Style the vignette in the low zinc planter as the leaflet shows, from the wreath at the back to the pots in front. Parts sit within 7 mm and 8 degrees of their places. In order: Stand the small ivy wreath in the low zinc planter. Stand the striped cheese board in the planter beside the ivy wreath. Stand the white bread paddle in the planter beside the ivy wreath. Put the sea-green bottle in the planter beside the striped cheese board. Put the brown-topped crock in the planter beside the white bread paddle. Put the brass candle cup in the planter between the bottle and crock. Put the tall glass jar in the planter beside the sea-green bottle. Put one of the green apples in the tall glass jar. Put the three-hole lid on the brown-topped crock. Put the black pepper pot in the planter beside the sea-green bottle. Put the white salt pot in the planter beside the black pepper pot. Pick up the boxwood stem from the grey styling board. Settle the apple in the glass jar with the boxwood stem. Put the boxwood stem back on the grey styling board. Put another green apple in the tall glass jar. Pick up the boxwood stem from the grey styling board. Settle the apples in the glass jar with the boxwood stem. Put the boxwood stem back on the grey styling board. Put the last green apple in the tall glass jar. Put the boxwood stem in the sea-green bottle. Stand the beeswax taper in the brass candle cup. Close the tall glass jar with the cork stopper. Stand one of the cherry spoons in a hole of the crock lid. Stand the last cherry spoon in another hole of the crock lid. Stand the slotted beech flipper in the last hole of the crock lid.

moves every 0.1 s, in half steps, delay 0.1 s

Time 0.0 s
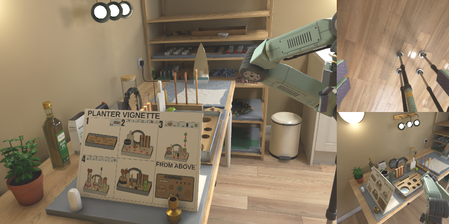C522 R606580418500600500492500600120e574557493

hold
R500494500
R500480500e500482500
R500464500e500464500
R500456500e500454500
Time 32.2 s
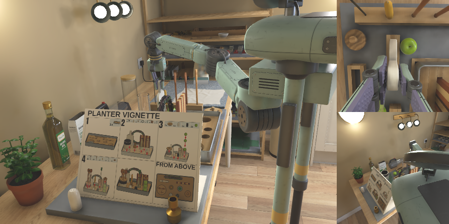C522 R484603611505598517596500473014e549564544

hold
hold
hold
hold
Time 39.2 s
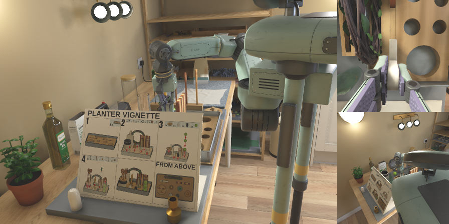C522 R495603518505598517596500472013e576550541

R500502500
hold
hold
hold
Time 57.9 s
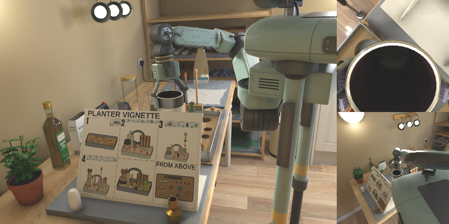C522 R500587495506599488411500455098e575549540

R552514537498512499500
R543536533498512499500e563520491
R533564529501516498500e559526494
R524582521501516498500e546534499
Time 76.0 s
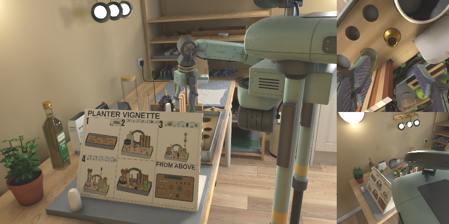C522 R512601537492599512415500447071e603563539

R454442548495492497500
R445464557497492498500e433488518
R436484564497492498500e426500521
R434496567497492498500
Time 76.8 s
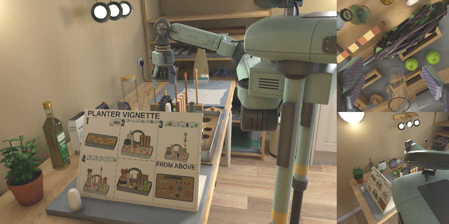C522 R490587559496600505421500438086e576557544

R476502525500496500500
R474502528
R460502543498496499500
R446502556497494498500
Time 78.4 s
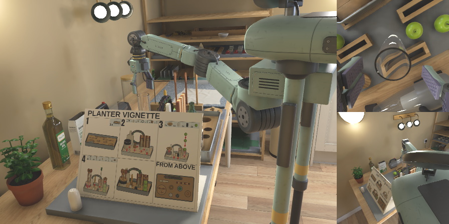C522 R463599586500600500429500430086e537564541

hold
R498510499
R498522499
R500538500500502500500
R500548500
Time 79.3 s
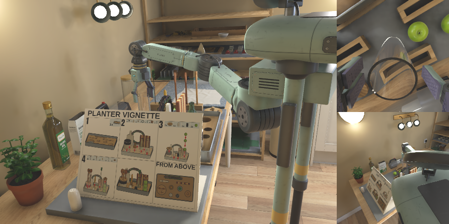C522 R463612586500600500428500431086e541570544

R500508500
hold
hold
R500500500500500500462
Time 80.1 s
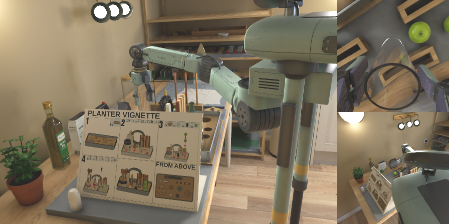C522 R463614586500600500428500431069e542571544

hold
hold
hold
hold
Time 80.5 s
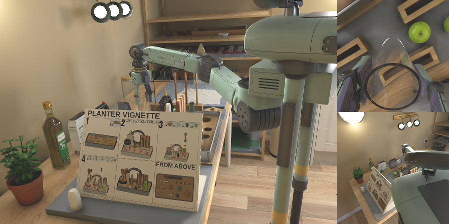C522 R463614586500600500428500431061e542571544

hold
hold
hold
R500488500
R502476501
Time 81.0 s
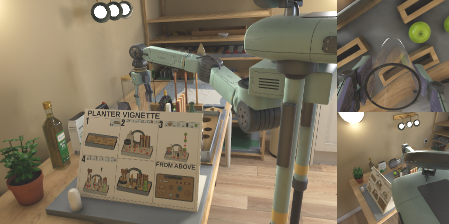C522 R463614586500600500428500431061e542571544

R509456504
R522440507500498500500
R547434516500496500500
R567438525500492500500
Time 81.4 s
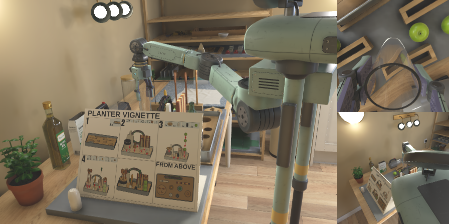C522 R465606586500600500428500430061e542567543

R586448530500492500500
R593454530500490500500
R599464532498490499500
R603470532498490499500
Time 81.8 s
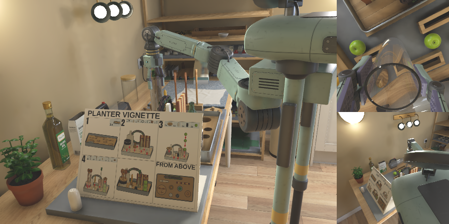C522 R482595592500600500433500426061e554562545

R606480529500492500500
R607486523500490500500
R603490511498490499500
R599494496498492499500
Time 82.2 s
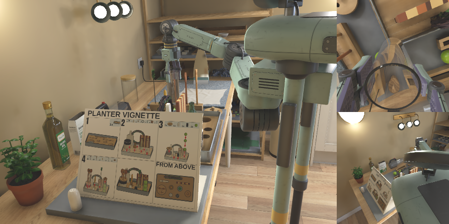C522 R504591599500600500438500421061e571560545

R596500475500492500500e603490479
R587502452500492500500e604490473
R574506431498490499500e600496468
R562508421498490499500
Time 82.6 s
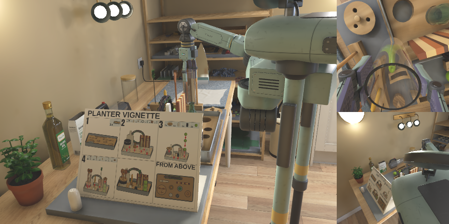C522 R524591594500600501443500418061e592559541

R549516427
R539522437497496501500
R526528453497496501500
R517532468e534504482
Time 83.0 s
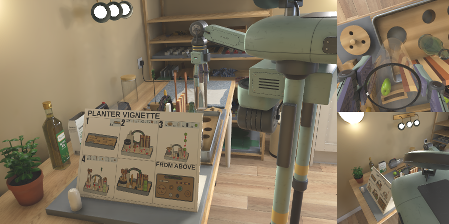C522 R535594579500600501448501415061e609560535

R505526484e516490487
R503516495e507486490
R501506498e501492496
Re501496498
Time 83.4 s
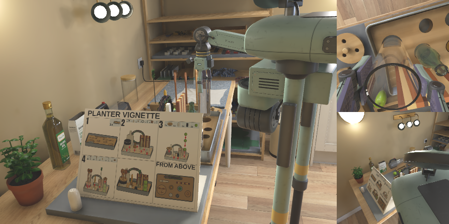C522 R538600575500600500449500414061e614560532

hold
hold
hold
hold
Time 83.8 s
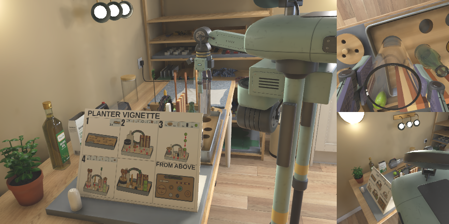C522 R538600575500600500449500414061e615559531

R499506502
R499514502
R499526502
R501530503
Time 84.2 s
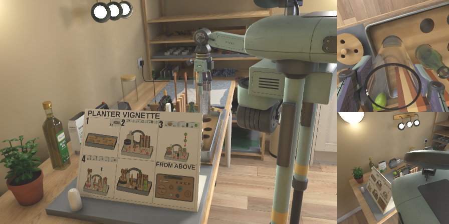C522 R538602575500600500449500414061e615560532

R502532501
R500530500
R500530500
R500528500
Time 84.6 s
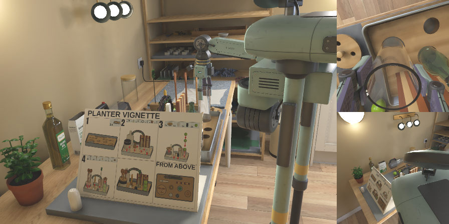C522 R538609575500600500448500414061e616563532

R500522500
R500512500
R501504498
hold
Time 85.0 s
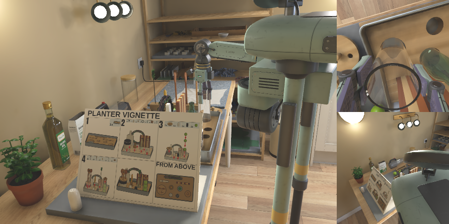C522 R538613575500600500449500414061e616566533

R500502500
hold
R500502500500500500515
hold
hold
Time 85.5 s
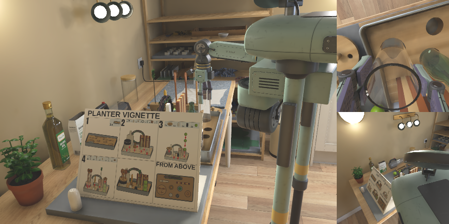C522 R538613575500600500449500414063e616566533

hold
hold
hold
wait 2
R500490500
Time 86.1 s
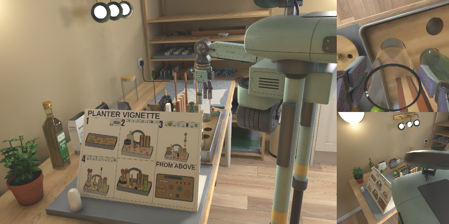C522 R538614575500600500449500414076e616566532

R500476500
R500452500
R498432499500500500496
R496426499
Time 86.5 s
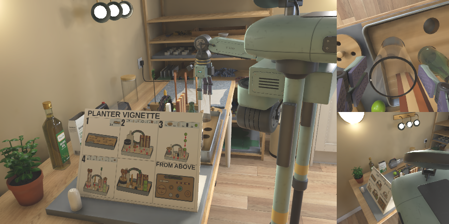C522 R538606575499600500448500414076e616563532

R493432500
R488446499
R479466498498498499500
R465490498
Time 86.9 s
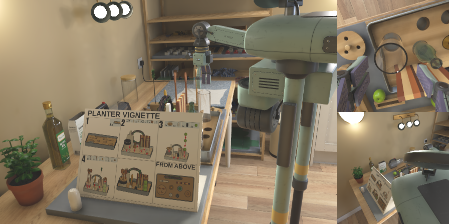C522 R536593575500600500449500414072e612557532

R452508497501498498500
R438516495501496498500
R430520494
R433520504502498501500
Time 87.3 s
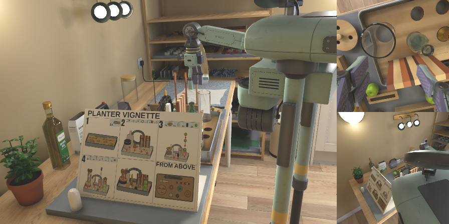C522 R525595574501600500451500413072e604555535

R440516518502496501500
R444516545
R445518569500494500500
R448518590500492500500
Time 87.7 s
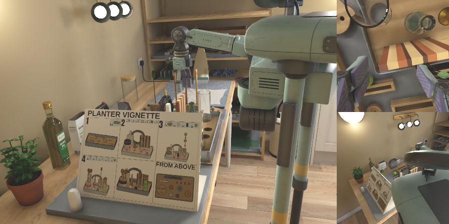C522 R512598580501600500453500412072e592557540

R453518596502488501500
R462524597502486501500
R466534595502486501500
R470552586502486501500
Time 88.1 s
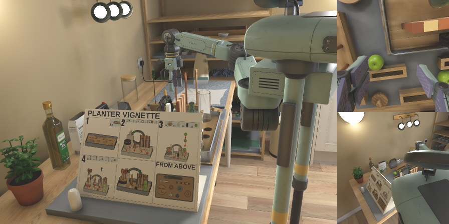C522 R502603600501600499461499408072e573561545

R475568570504484501500
R483578551504486501500
R490580534502488501500
R496572521502492501500
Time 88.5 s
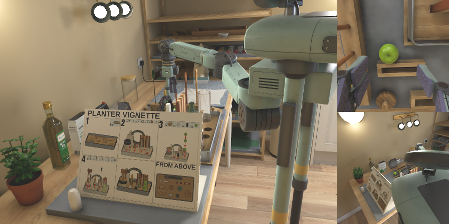C522 R497617613500600499470499405072e558569547

R499558512
R499538504
R500522500
R500512500
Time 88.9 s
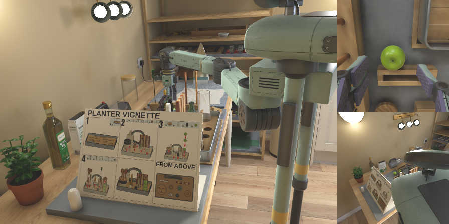C522 R497628615500600500473500404072e557575548

hold
hold
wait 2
R500508500
R500518500
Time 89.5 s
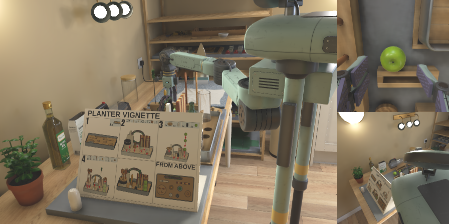C522 R497629615500600500472500404072e557576549

R500534500500498500500
R500546500
R501550498
R501544498
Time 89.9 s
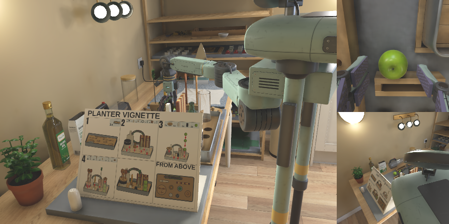C522 R497637615500600500473500404072e558579549

R500528500
R500516500
R500508500
hold
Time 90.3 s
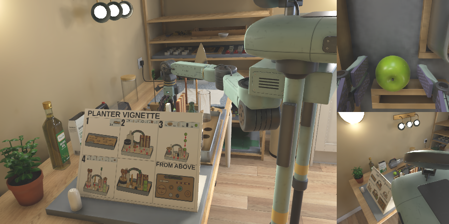C522 R497642615500600500473500404072e559582550

hold
R500498500500500500463
hold
hold
hold
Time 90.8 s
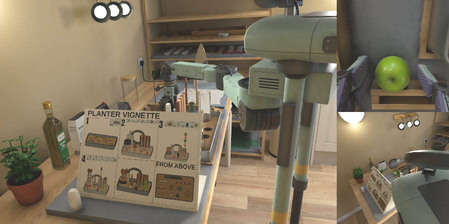C522 R497642615500600500473500404068e559583550

hold
hold
hold
hold
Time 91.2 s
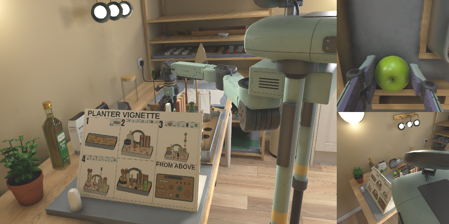C522 R497642615500600500473500404047e559583550

hold
hold
hold
hold
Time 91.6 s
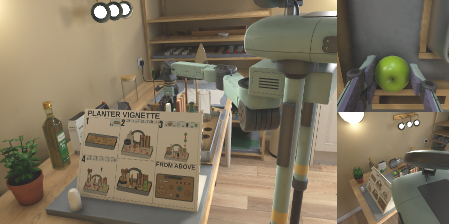C522 R497642615500600500473500404046e559583550

R502500501500504500500
R504498501500508500500
R507496500500514500500
R510496499500520500500
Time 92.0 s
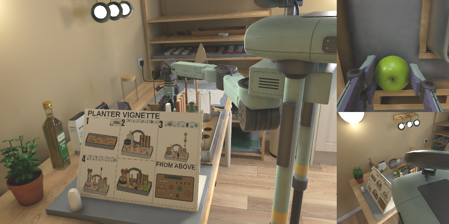C522 R497642615500600500469500405046e560582550

R516496498500526500500
R517498497500530500500
R516500498500530500500
R513502499500526500500
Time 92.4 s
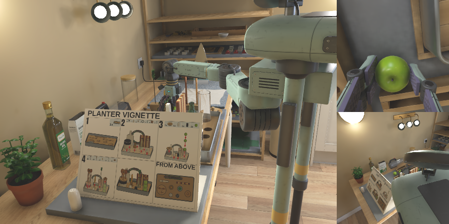C522 R500641614500600500452500413046e563582550

R510504499500520500500
R508504498500516500500
R507504500500512500500
R506504499500508500512
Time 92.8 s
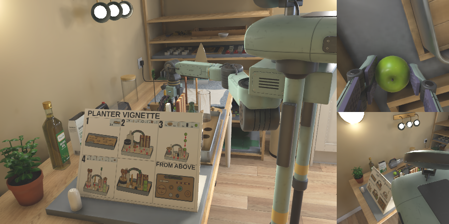C522 R502642614500600500439500420046e566582550

R503502499
hold
hold
R500500500500496500500
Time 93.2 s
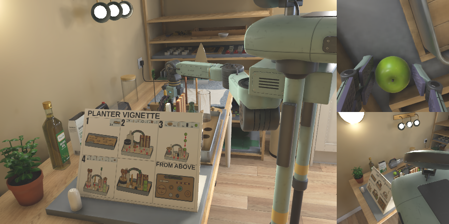C522 R503642614500600500437500422058e567582550

R500500500500474500500
R500500500500450500500
R500500500500426500500
R500500500500414500500
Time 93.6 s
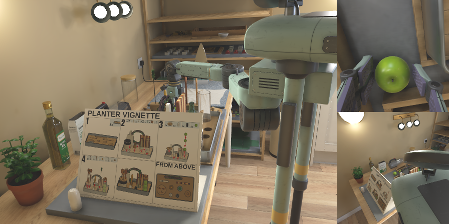C522 R503642614500600500458500409058e567582550

R500500500500420500500
R500500500500434500500
R500500500500462500500
hold
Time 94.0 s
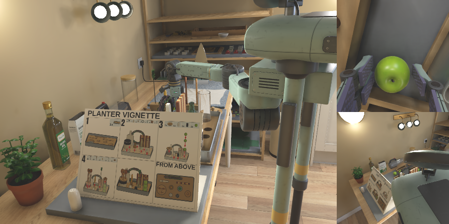C522 R503642614500600500511500401058e567582550

hold
R497500501500498500500
hold
R497500501498496499500
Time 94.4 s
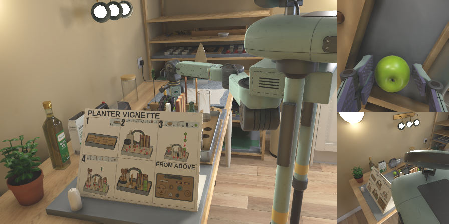C522 R503642614500600500514500401058e567582550

hold
R500500500500498500477
hold
hold
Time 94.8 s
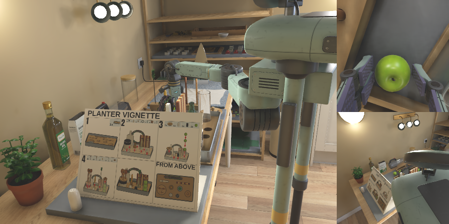C522 R503642614500600500515500401056e566583550

hold
hold
hold
hold
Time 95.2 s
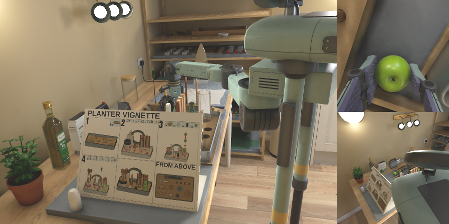C522 R503642614500600500515500401046e566583550

hold
hold
hold
R500490500
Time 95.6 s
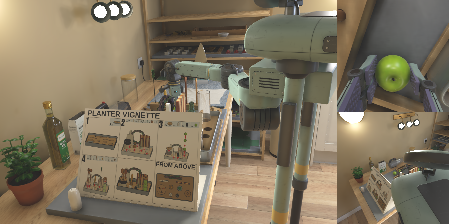C522 R503642614500600500515500401046e566583550

R500476500
R500454500501500498500
R501436498
R502414497504500498500
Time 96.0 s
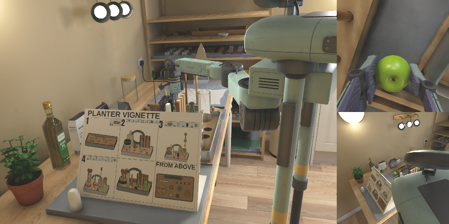C522 R503636614501600500515500401046e566580550

R505402496505502496500
R507398493506504494500
R510396488504504493500
R518402481502504494500
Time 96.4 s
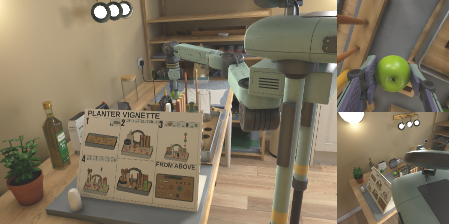C522 R504615613503600504514504401046e565570548

R522410474501504496500
R528432468
R534450460498502499500
R542468451494504501500
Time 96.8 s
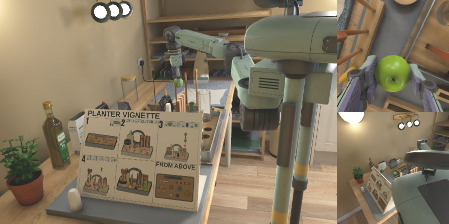C522 R509598607506600506512505401046e569560545

R550480442493504503500
R555486438491502503500
R557486435489502502500
R560486432488502504500
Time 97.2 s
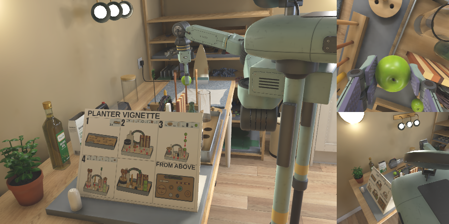C522 R520594595504600501510501400046e585556542

R559488433489502505500
R555492438491502503500
R549496444492502502500
R537502455
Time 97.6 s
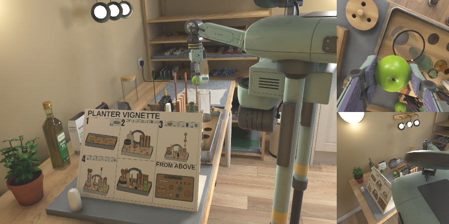C522 R532591581502600496508496400046e601555536

R528510468494502501500
R518514481
R507514493
hold
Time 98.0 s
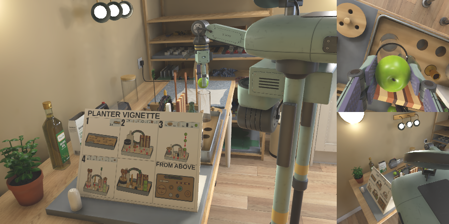C522 R537593576501600493507493400046e610556533

hold
R500500500
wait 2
R502508501
R503518499
R503526499
